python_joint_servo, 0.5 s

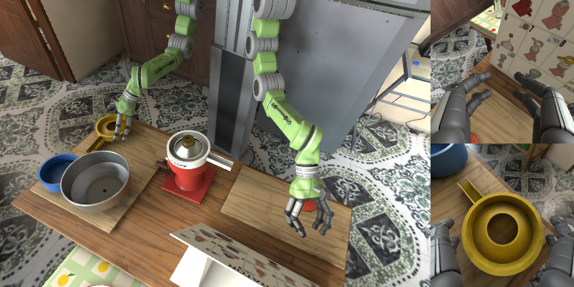R joints -10 -30 51 79 1 -85 156, 521 -214 40, 52 -29 -80, -49 -87 0, 126, tips 19 -87 138, 18 87 139, -18 87 138, -18 -87 138. L joints 44 -9 59 59 21 -74 111, 518 614 150, 51 49 -71, 69 -72 0, 40, tips 18 28 147, 18 -28 147, -18 -28 146, -18 28 146. Torso joints 731. Base. Camera 902 520 807, -56 -33 -76, -57 82 5
right.servo_j([-0.182, -0.528, 0.886, 1.382, 0.017, -1.488, 2.731])
right.gripper.move(0.126)
right.move_thumb(0.019, -0.087, 0.138)
right.move_index(0.018, 0.087, 0.139)
right.move_middle(-0.018, 0.087, 0.138)
right.move_ring(-0.018, -0.087, 0.138)
left.servo_j([0.764, -0.161, 1.024, 1.023, 0.366, -1.296, 1.931])
left.gripper.move(0.040)
left.move_thumb(0.018, 0.028, 0.147)
left.move_index(0.018, -0.028, 0.147)
left.move_middle(-0.018, -0.028, 0.146)
left.move_ring(-0.018, 0.028, 0.146)
torso.move(0.731)
base.move(0.000, 0.000, 0.000)

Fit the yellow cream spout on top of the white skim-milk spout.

right.servo_j([-0.179, -0.523, 0.877, 1.376, 0.010, -1.471, 2.726])
right.move_thumb(0.019, -0.075, 0.146)
right.move_index(0.018, 0.075, 0.146)
right.move_middle(-0.018, 0.077, 0.145)
right.move_ring(-0.018, -0.077, 0.145)
left.move_index(0.018, -0.027, 0.147)
